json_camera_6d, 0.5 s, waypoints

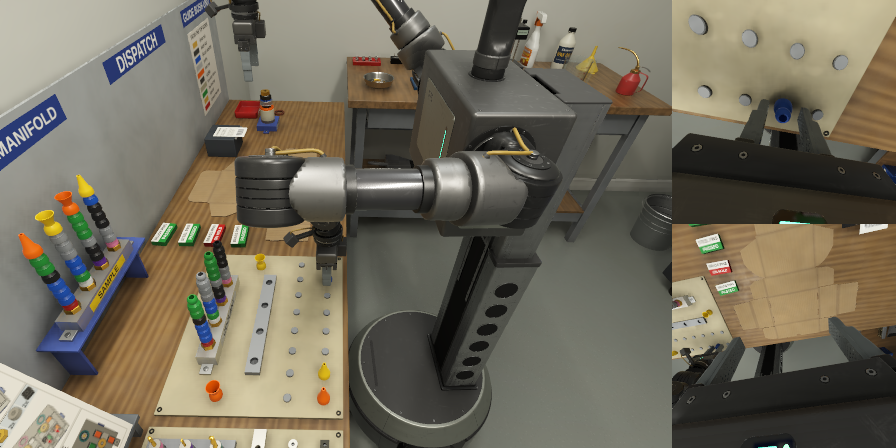R -222 -410 984, -2 76 65, -4 -65 76, 110. L -22 124 935, -2 76 65, 1 -65 76, 39. Base. Camera 726, 2 -76 -65
{"right": {"position": [-0.222, -0.410, 0.984], "rotation": [-0.999, 0.008, -0.040, -0.036, -0.649, 0.760], "gripper": 0.110}, "left": {"position": [-0.022, 0.124, 0.935], "rotation": [-1.000, -0.021, -0.005, 0.010, -0.650, 0.760], "gripper": 0.039}, "base": [0.000, 0.000, 0.000]}

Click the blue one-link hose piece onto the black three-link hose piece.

{"right": {"position": [-0.222, -0.410, 0.984], "rotation": [-0.999, 0.008, -0.041, -0.036, -0.649, 0.760], "gripper": 0.110}, "left": {"position": [-0.021, 0.132, 0.942], "rotation": [-1.000, -0.024, -0.006, 0.011, -0.650, 0.760], "gripper": 0.018}, "base": [0.000, 0.000, 0.000]}
